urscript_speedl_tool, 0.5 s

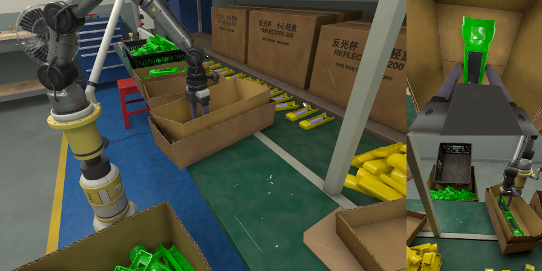R -35 413 723, 0 100 0, -60 0 80, 54. Camera 481, -3 54 84, 100 6 0

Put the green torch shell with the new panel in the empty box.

speedl(in_tool([0.000, 0.000, -0.045, 0.00, 0.00, 0.00]), a=5)
rq_move(82)
